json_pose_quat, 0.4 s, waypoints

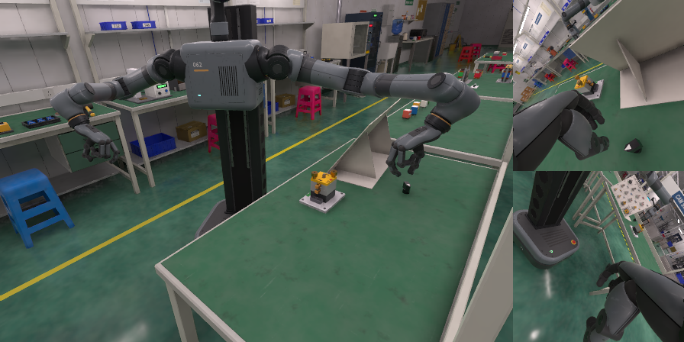R 399 -367 761, 24 -11 -96, -16 98 -15, 36, tips 17 10 114, 27 82 115, 6 44 74, -13 40 67. L 327 639 775, 7 4 -100, -20 98 3, 23, tips 17 -27 123, 25 -67 125, 6 -66 125, -13 -40 66. Base. Camera 1133 427 1163, -85 -25 -46, -25 97 -5
{"right": {"position": [0.399, -0.367, 0.761], "rotation": [0.118, -0.087, 0.987, -0.064], "gripper": 0.036, "thumb": [0.017, 0.010, 0.114], "index": [0.027, 0.082, 0.115], "middle": [0.006, 0.044, 0.074], "ring": [-0.013, 0.040, 0.067]}, "left": {"position": [0.327, 0.639, 0.775], "rotation": [0.039, -0.099, 0.994, 0.018], "gripper": 0.023, "thumb": [0.017, -0.027, 0.123], "index": [0.025, -0.067, 0.125], "middle": [0.006, -0.066, 0.125], "ring": [-0.013, -0.040, 0.066]}, "base": [0.000, 0.000, 0.000]}

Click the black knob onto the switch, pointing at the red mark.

{"right": {"thumb": [0.017, 0.011, 0.114], "middle": [0.006, 0.044, 0.075]}, "left": {"position": [0.306, 0.670, 0.760], "rotation": [0.002, -0.077, 0.997, -0.001], "gripper": 0.022, "index": [0.025, -0.066, 0.125], "middle": [0.006, -0.066, 0.124], "ring": [-0.013, -0.040, 0.067]}}
